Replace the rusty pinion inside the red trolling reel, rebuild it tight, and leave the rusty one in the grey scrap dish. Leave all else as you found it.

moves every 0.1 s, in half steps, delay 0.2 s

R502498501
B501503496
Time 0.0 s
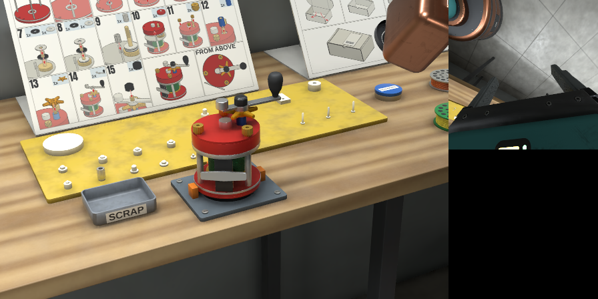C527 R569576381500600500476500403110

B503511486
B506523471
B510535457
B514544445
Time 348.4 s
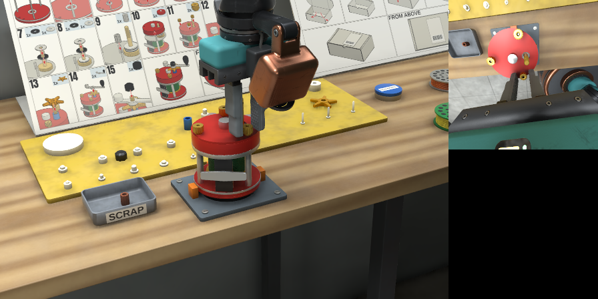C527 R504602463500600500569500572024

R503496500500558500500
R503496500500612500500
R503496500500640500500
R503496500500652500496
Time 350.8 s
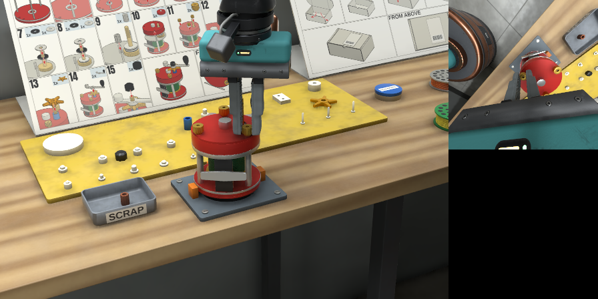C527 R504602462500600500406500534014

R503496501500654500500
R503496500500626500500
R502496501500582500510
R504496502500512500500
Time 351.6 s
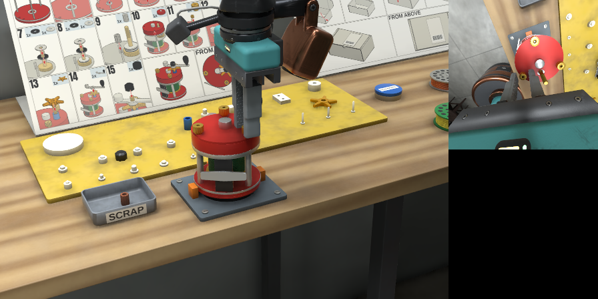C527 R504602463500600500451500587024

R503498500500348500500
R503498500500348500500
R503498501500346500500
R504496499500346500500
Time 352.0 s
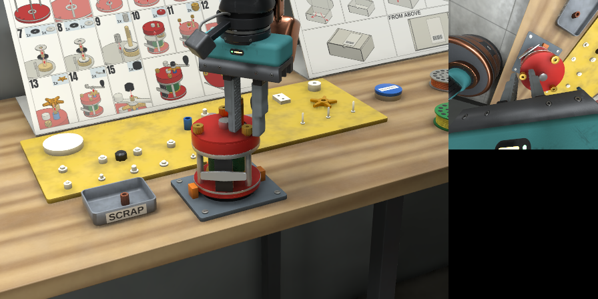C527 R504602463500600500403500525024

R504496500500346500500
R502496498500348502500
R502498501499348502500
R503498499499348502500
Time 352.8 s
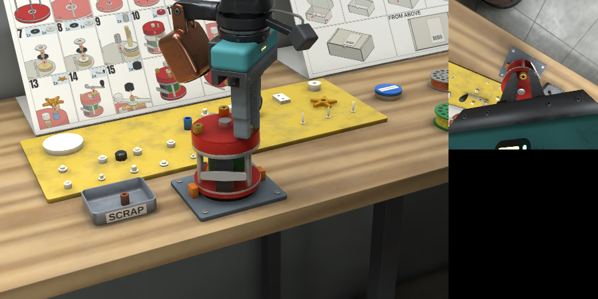C527 R504602462500600500480500402024

R502496500498348500500
R502498498498348500500
R502498501498346499500
R503498500500346500500
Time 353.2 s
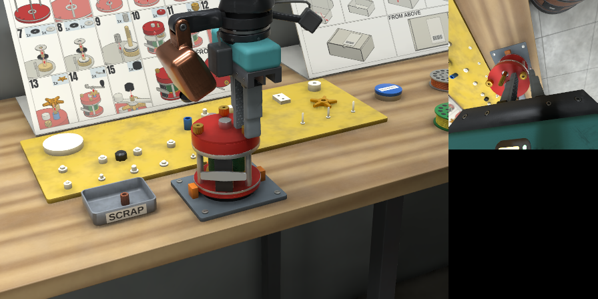C527 R504602462501600500566500425024

R503498500500346500500
R503498501500346500500
R503498501500346500500
R502498500500348500500
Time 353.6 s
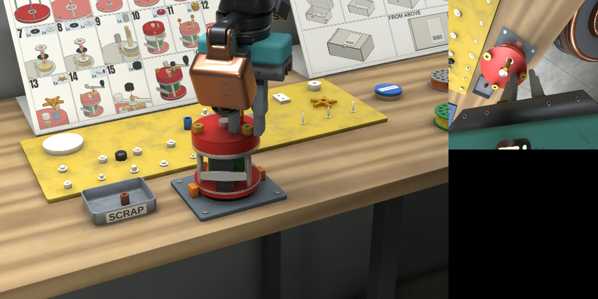C527 R504602462500600500599500486024

R502496500500348500500
R502496499500360500500
R503496499500400500500
hold
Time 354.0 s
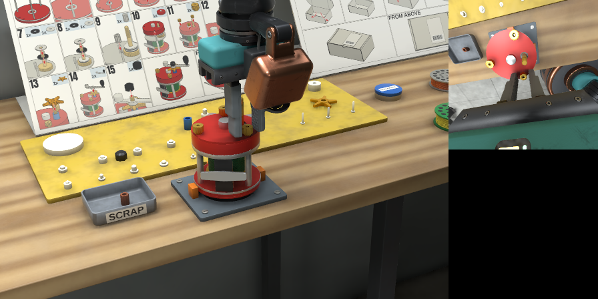C527 R504602463500600500579500562024

R503498500
hold
hold
hold
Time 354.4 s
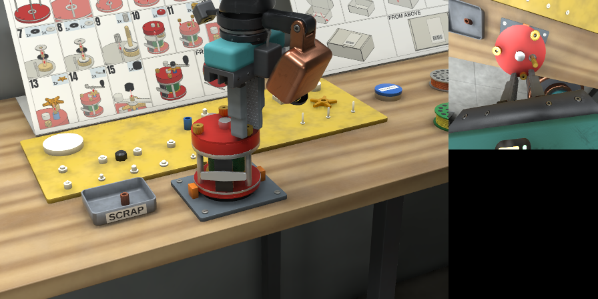C527 R504602463500600500561500579024

R503498500500546500486
R503498500500592500500
R503498500500632500500
R503498500500648500500
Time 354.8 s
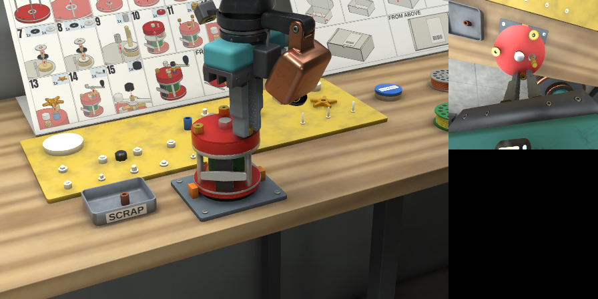C527 R504602463500600501579500561014

R503498499500652500500
R503498499500654500496
R502498500500656500504
R502498500500656502500
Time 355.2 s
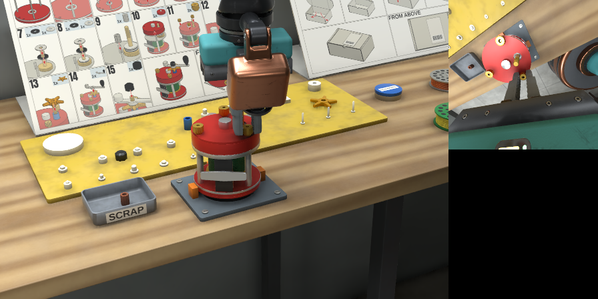C527 R504602463501600500600499495014

R502498499501656502500
R502498499501656502500
R502498499501656502500
R501498498502656501500
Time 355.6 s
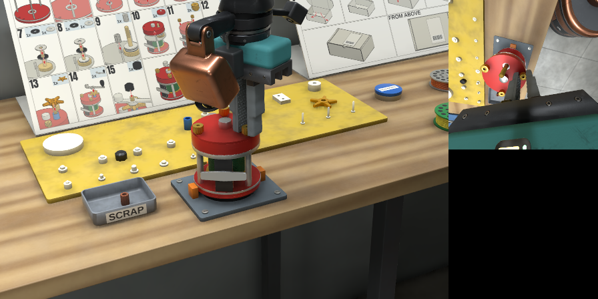C527 R504602463501600500555499417014

R502498501502656501500
R502498501500656500500
R502498500500656500500
R502498500500654500500
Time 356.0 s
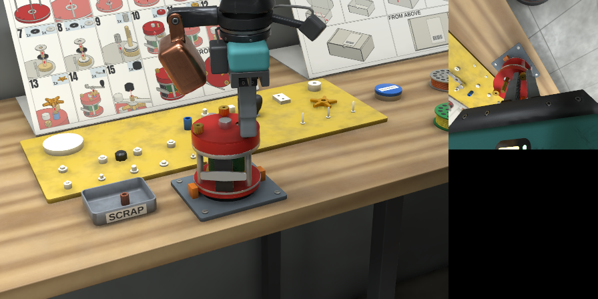C527 R504602462500600500486500401014

R500498500502654499500
R500498500502656499500
R501496501501656501500
R502496501502656501500
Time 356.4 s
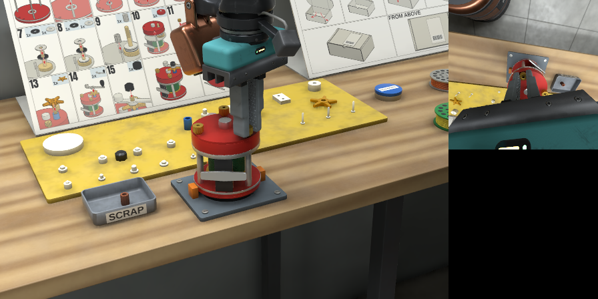C527 R504602462500600499418500443014

R502496501502656501500
R502498500500656500500
R502496500500656500500
R502496502500656500500
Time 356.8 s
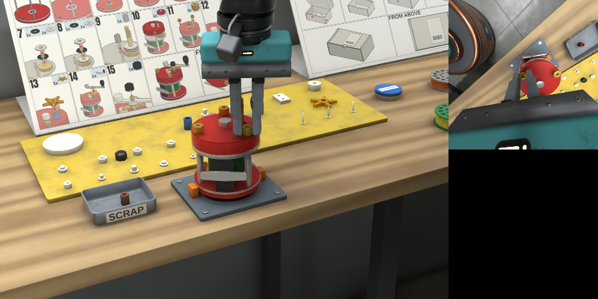C527 R504602462500600500402500522014

R503496501500656500500
R503498500500648500500
R501496501500610500500
R502496501500556500510
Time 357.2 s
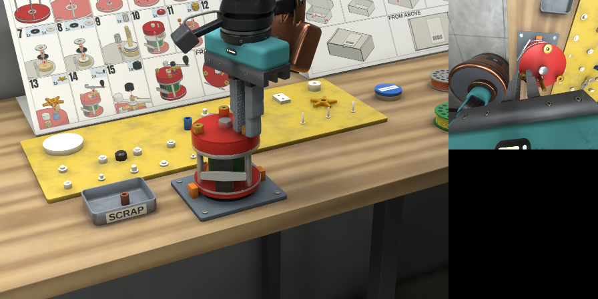C527 R504602462500600500450500587014

R502496501500482500500
R502498501500420500500
R503498499500376500500
R503498499500356500500
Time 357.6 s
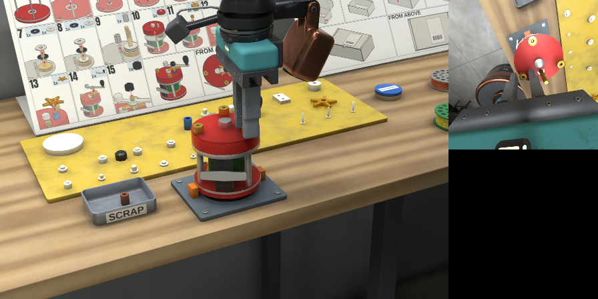C527 R504602463500600500460500591024

R503498499500350500500
R503498500500348500500
R503498501500348500500
R504496500501346502500
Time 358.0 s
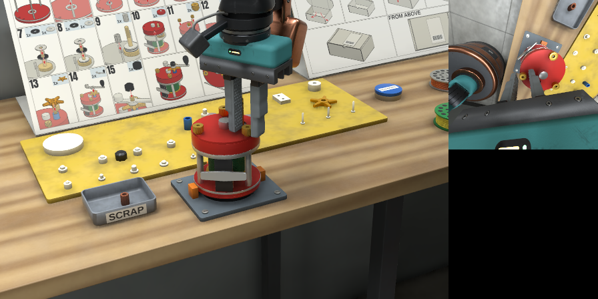C527 R504602463500600500407500537024

R504496499500346502500
R504496500500346502500
R502498499500346500500
R502498501500348500500
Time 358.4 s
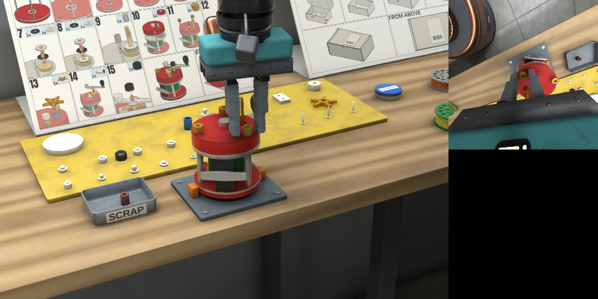C527 R504602463500600500409500458024

R503498500500348500500
R503498500500348500500
R503496501498346501500
R502496499498346501500
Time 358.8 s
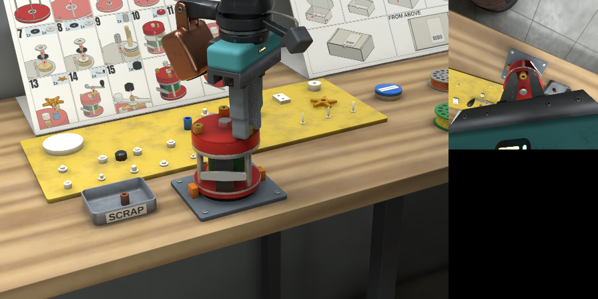C527 R504602463500600500468500405024

R502496500498346500500
R502498500500346500500
R502498501500348500500
R503498499500348500500
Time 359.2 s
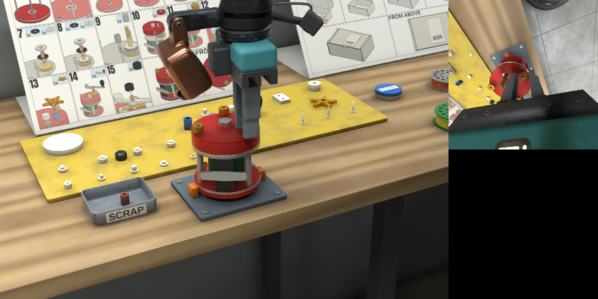C527 R504602463500600500556500417024

R503498500500348500500
R503498500500346500500
R503498501500346500500
R502496499500346500500
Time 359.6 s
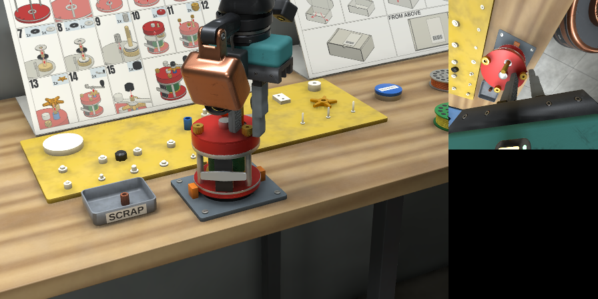C527 R504602463500600500599500484024

R502496500500346500500
R502496500500348500500
R502498501500376500500
R503498499500420500483
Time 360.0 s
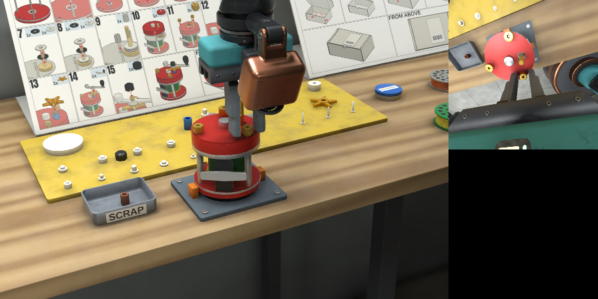C527 R504602463500600500585500553024

R503498500500490500500
R503498500500558500500
R503498500500610500500
R503498500500640500500
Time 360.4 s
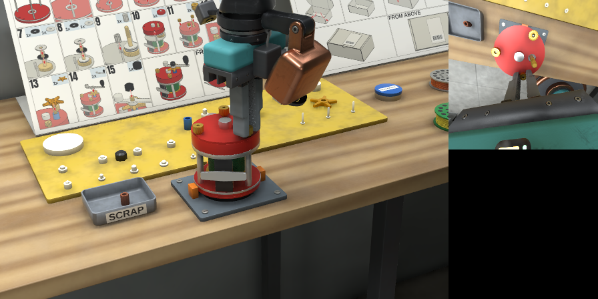C527 R504602463500600500575500566013

R503498500500652500500
R503498499500654500500
R502498499500654500500
R502498498500656500500
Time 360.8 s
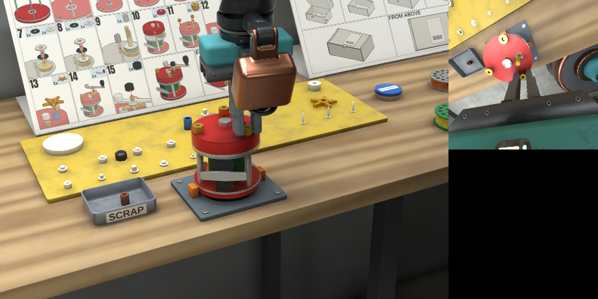C527 R504602463500600500600500503013

R502498500500656500500
R502498499500656500500
R502498499500656500500
R501498499500656500500
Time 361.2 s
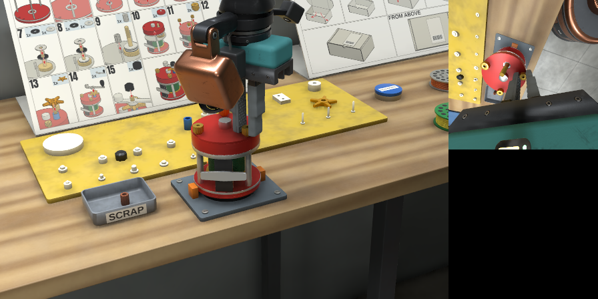C527 R504602463501600500562500422013

R500498500500656500500
R500498500500656500500
R500498500500656500500
R500498500502656502500
